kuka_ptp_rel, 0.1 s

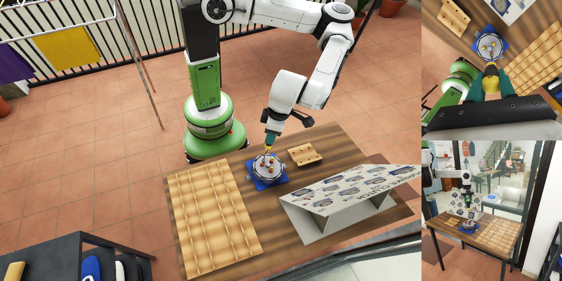R joints -65 82 95 112 -82 -89 79, 715 54 273, -2 -2 -100, 80 -60 -1, 31. Torso joints 590. Base. Camera 1072 -222 884, -55 10 -83, 28 96 -7

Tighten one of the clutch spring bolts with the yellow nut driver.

PTP_REL {A1 0.28, A2 0.42, A3 0.30, A4 -0.09, A5 -0.19, A6 0.20, A7 11.65}
GRIP(21.6)
